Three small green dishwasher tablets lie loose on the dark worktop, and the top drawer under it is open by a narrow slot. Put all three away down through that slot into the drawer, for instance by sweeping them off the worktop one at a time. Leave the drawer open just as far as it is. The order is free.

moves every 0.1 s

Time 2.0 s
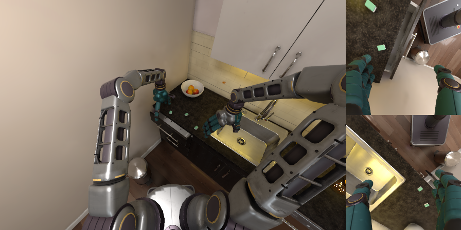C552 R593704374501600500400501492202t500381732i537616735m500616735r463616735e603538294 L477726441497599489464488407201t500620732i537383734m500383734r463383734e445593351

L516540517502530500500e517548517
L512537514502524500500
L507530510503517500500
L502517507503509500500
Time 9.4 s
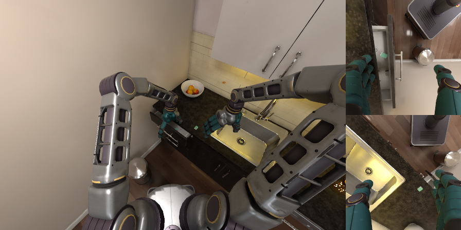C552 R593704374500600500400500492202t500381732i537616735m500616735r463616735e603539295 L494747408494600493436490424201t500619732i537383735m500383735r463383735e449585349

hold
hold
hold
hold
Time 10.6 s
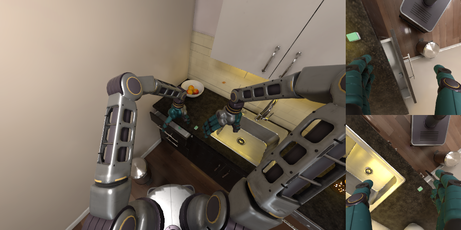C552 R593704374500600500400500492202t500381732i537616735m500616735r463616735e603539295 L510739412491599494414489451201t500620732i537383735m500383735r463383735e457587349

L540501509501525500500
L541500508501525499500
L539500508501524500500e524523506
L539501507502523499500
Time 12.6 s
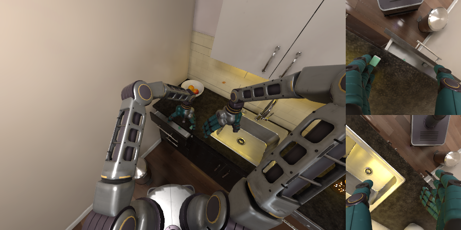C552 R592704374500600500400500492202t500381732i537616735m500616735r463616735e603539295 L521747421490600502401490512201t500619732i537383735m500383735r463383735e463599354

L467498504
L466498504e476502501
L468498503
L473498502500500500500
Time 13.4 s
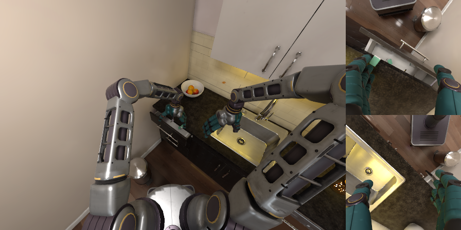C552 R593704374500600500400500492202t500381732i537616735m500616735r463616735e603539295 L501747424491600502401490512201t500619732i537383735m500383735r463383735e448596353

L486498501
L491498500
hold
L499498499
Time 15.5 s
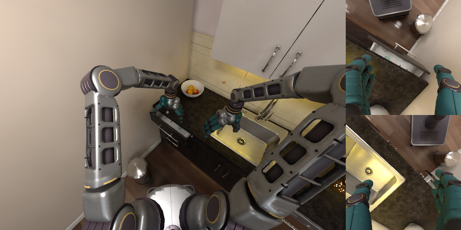C552 R593704374500600500400500492202t500381732i537616735m500616735r463616735e603539295 L492717419490600501401490512201t500619732i537383735m500383735r463383735e439575342

hold
hold
hold
hold
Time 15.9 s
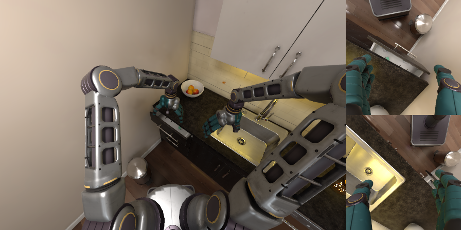C552 R593704374500600500400500492202t500381732i537616735m500616735r463616735e603539295 L492717419490600501401490512201t500619732i537383735m500383735r463383735e439575342

hold
hold
hold
hold
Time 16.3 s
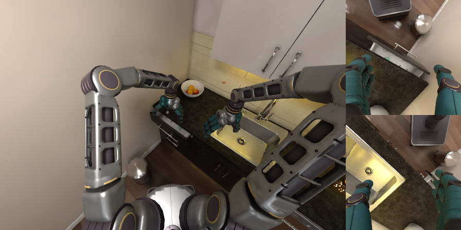C552 R593704374500600500400500492202t500381732i537616735m500616735r463616735e603539295 L492717419490600501401490512201t500619732i537383735m500383735r463383735e439575342

done
